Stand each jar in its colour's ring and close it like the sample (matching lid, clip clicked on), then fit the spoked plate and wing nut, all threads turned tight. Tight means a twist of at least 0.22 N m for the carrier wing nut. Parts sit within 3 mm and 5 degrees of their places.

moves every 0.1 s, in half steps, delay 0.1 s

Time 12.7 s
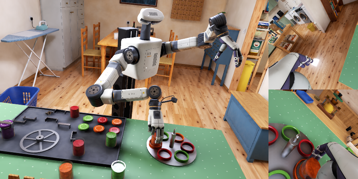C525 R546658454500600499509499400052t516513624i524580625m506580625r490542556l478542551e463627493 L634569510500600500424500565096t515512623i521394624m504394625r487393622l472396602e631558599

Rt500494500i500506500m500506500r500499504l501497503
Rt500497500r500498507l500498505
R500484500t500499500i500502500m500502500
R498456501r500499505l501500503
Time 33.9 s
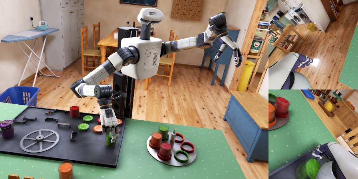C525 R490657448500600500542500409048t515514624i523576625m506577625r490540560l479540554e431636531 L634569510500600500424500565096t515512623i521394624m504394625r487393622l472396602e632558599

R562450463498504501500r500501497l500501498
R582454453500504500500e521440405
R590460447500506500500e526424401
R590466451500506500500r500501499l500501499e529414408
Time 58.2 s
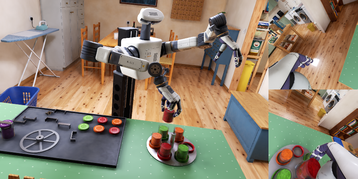C525 R561624460499600500585501448048t515515624i524577626m506577626r490543556l478542551e460563489 L634569510500600500424500565096t515512623i521394624m504394625r487393622l472396602e631558599

R608500463501486497500
R593528467498488496500
R568564476498492496500
R539590485
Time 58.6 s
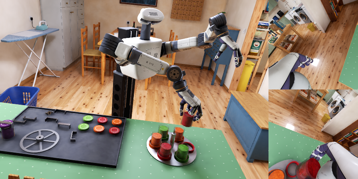C525 R584627453499600500590501456048t515515624i524577626m506577626r490543556l478542551e487558484 L635570510500600500424500565096t515512623i521394624m504394625r487393622l472396602e631558599

R516602493499498498500
R505596496
R500578500
R500550500
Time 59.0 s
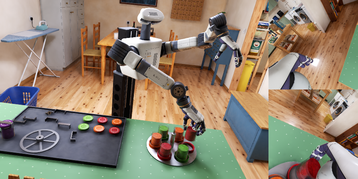C525 R588645451499600500591501458048t515515624i524577626m506577626r490543556l478542551e494563482 L634569510500600500424500565096t515512623i521394624m504394625r487393622l472396602e631558599

hold
hold
hold
R498498501
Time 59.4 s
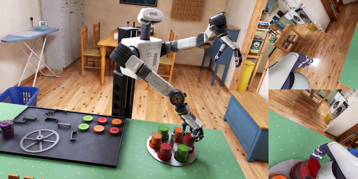C525 R588652451500600500591500458048t515515624i524577626m506577626r490543556l478542551e496565481 L634569510500600500424500565096t515512623i521394624m504394625r487393622l472396602e631558599

R498502501
R498516501
R498530501
R498534501
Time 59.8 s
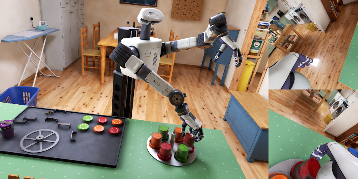C525 R587653451500600500591500458048t515515624i524577626m506577626r490543556l478542551e496565481 L634569510500600500424500565096t515512623i521394624m504394625r487393622l472396602e631558599

R498528501
R501516502
hold
Rt500522496
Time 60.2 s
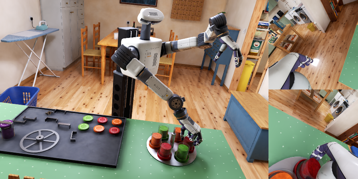C525 R587658451500600500591500458048t515514624i524577625m506577625r490543556l478542551e498567480 L634569510500600500424500565096t515512623i521394624m504394625r487393622l472396602e631558599

hold
hold
Rt500511499i500495500m500494499
Rt501500500i500500501m500499500
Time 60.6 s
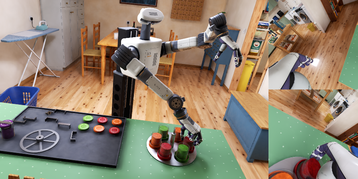C525 R587658452500600500591500458048t514514624i524577625m506577625r490543556l478542551e498567480 L634569510500600500424500565096t515512623i521394624m504394625r487393622l472396602e631558599

R499502498t501498500i500502500m500502500
Rt500496500i500504500m500504500
Rt500492500i500510499m500510500r500499502l500499501
Rt500494500m500508500r500497503l501497503
Rt501497500i500505500r500498506l500499504
